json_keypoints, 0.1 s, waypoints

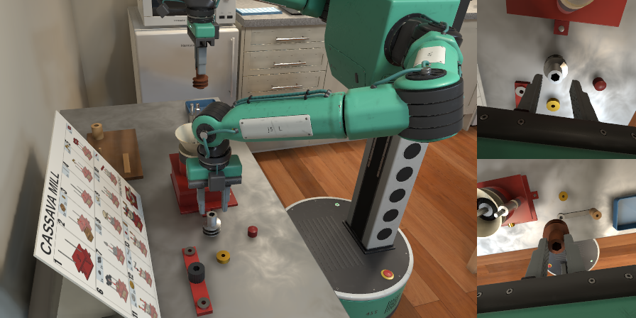R 595 40 280, 1 0 -100, 4 -100 0, 22. L 627 367 81, 0 -1 -100, -100 4 0, 40. Camera 772 1031 655, -24 -80 -55, -97 26 5
{"right": {"points": [594.0, 40.0, 399.9, 594.1, 61.0, 279.9, 595.7, 19.0, 279.9]}, "left": {"points": [626.6, 368.3, 201.2, 597.2, 368.4, 81.1, 656.8, 366.1, 81.3]}}

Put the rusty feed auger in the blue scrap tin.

{"right": {"points": [578.4, -28.0, 367.9, 579.1, -19.0, 247.8, 579.8, -39.0, 248.0]}, "left": {"points": [626.6, 368.5, 202.1, 597.2, 368.4, 82.0, 656.7, 366.3, 82.2]}}
